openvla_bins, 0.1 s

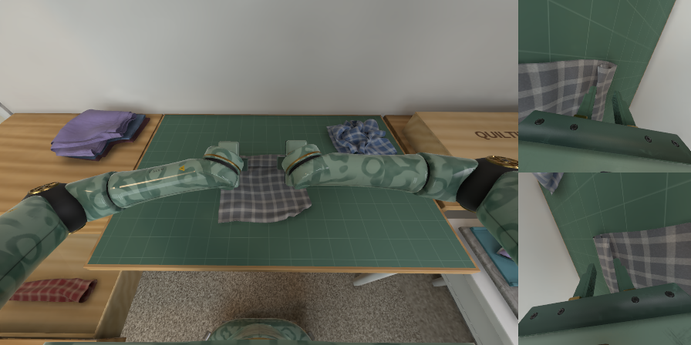R 91 -36 581, 0 -13 99, 0 99 13, 32. L -72 -33 579, 1 -13 99, 1 -99 -13, 30. Base. Head 0 52. Camera 1281, 0 -62 -78

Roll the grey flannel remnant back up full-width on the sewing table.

128 127 125 119 128 128 78 128 127 125 118 128 128 69 128 128 128 128 128
